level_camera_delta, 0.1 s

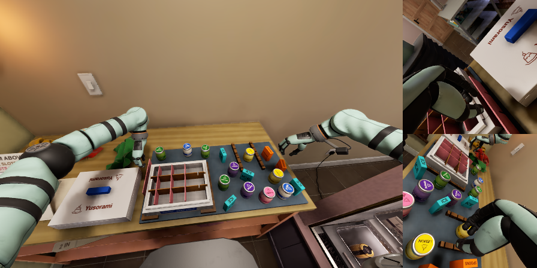R 363 444 352, 0 100 0, -95 0 33, 16, tips 13 25 104, 17 54 105, 4 54 105. L -267 516 357, 0 100 4, -6 -4 100, 14, tips 13 -26 104, 18 -52 105, 4 -52 105. Base. Camera 646, 0 69 72, 100 0 0

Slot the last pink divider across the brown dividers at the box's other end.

R500500500500500500501t500500500i500500500m500500499 L501500495500531500499t500500500i500500500m500500500 B500500500
